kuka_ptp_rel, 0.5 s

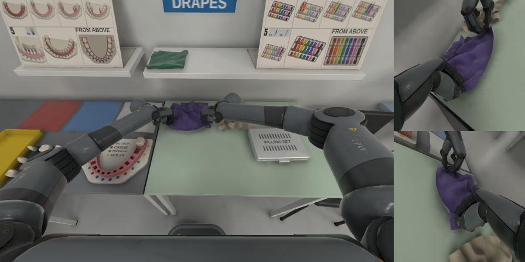R joints 67 40 -87 77 79 -28 2, 657 -55 810, 0 0 -100, 63 78 0, 0, tips 17 40 122, 24 56 124, 6 55 123, -14 43 56. L joints 41 42 -53 77 66 -39 -9, 670 158 795, 4 -5 -100, -74 66 -7, 0, tips 17 -42 120, 24 -57 123, 6 -54 122, -14 -42 56. Torso joints 674. Base. Head 0 52. Camera 124 0 1421, 62 0 -79, 0 -100 0

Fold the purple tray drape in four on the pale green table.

R: PTP_REL {A1 0.00, A2 0.17, A3 -0.04, A4 0.29, A5 -0.27, A6 0.05, A7 0.30}
L: PTP_REL {A1 -0.46, A2 0.44, A3 0.13, A4 0.77, A5 -0.31, A6 0.04, A7 0.30}
L: SET_thumb({thumb_x -0.3, thumb_y -2.3, thumb_z 0.0})
L: SET_middle({middle_x 0.0, middle_y 1.1, middle_z 0.1})
